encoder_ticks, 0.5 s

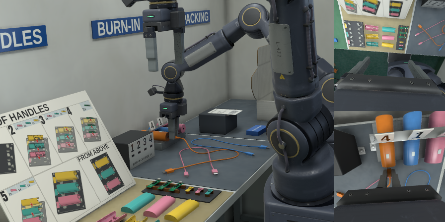R joints -2 50 1 71 -25 58 15, 599 -200 50, 6 0 -100, 1 -100 0, 11. L joints -17 -1 0 87 -19 99 15, 353 240 360, 0 0 -100, 0 -100 0, 110. Torso joints 467. Base. Camera -200 1194 488, 50 -84 -21, -87 -49 -6
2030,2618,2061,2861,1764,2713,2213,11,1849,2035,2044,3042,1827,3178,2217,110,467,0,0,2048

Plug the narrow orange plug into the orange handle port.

2032,2647,2064,2805,1769,2740,2199,0,1850,2039,2043,3040,1828,3178,2216,110,467,0,0,2048
